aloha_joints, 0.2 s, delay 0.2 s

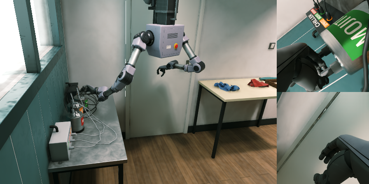R joints -46 11 134 6 -32 0, 293 -280 200, 32 1 -95, 94 14 32, 34, tips 15 22 124, 23 72 125, 5 71 125, -11 40 66, -27 37 60. L joints -23 38 68 -98 -42 64, 357 646 183, 22 97 -4, -97 22 1, 10, tips 13 -35 124, 22 -62 126, 5 -57 125, -12 -43 56, -28 -40 50. Torso joints 611. Base. Camera -1208 1299 878, 71 -60 -38, -64 -77 3
[-0.397, 0.655, 1.188, -1.712, -0.736, 1.121, 0.10, 0.013, -0.035, 0.124, 0.022, -0.062, 0.126, 0.005, -0.057, 0.125, -0.012, -0.043, 0.056, -0.028, -0.040, 0.050, -0.801, 0.194, 2.330, 0.100, -0.551, -0.007, 0.36, 0.015, 0.022, 0.124, 0.023, 0.072, 0.125, 0.005, 0.071, 0.125, -0.011, 0.040, 0.066, -0.027, 0.037, 0.060, 0.611, 0.000, 0.000, 0.000]

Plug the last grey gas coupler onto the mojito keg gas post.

[-0.401, 0.662, 1.188, -1.701, -0.726, 1.112, 0.00, 0.021, -0.075, 0.102, 0.020, -0.037, 0.116, 0.005, -0.035, 0.113, -0.012, -0.043, 0.056, -0.027, -0.039, 0.051, -0.806, 0.198, 2.335, 0.096, -0.552, 0.001, 0.36, 0.015, 0.022, 0.124, 0.022, 0.072, 0.125, 0.005, 0.072, 0.125, -0.011, 0.040, 0.066, -0.027, 0.037, 0.060, 0.610, 0.000, 0.000, 0.001]
